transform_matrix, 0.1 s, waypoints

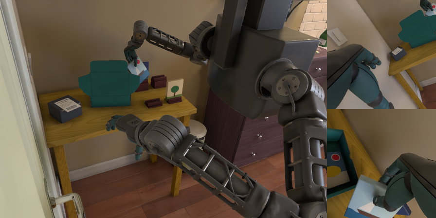R 237 -622 206, -24 3 -97, 44 -89 -14, 11, tips 16 31 124, 21 57 125, 4 57 125, -12 60 121. L 457 90 272, 13 -38 -91, -31 86 -41, 96, tips 15 12 123, 21 -106 124, 4 -106 125, -13 -107 122. Base. Camera 599 653 752, -34 -77 -53, -93 37 7
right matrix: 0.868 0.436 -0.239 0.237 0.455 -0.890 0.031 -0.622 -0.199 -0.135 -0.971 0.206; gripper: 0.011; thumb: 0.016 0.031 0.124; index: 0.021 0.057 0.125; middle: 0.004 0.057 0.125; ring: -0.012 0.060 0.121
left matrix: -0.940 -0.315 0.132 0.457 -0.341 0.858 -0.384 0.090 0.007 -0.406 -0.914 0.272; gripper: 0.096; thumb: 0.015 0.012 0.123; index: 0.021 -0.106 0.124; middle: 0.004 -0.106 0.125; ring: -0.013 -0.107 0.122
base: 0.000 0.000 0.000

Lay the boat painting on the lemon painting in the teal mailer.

right matrix: 0.737 0.612 -0.286 0.288 0.665 -0.732 0.150 -0.618 -0.118 -0.301 -0.946 0.198; gripper: 0.000; thumb: 0.017 0.050 0.118; index: 0.020 0.047 0.121; middle: 0.004 0.053 0.123
left matrix: -0.940 -0.315 0.132 0.457 -0.341 0.858 -0.385 0.091 0.008 -0.407 -0.914 0.273
base: -0.001 0.000 0.000
